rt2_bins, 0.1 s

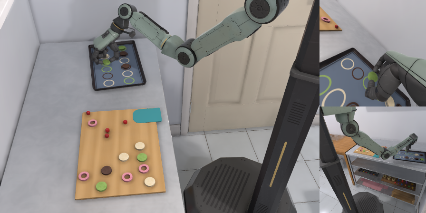R 748 29 847, 1 2 -100, 66 75 2, 17, tips 22 30 129, 23 79 131, 8 53 85, -14 49 75. Base. Camera -112 1126 1796, 35 -66 -67, -89 -46 0

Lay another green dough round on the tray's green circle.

0 137 118 126 128 128 126 220 128 128 128 128 128 128 128 128 128 128 128 128 128 128 128
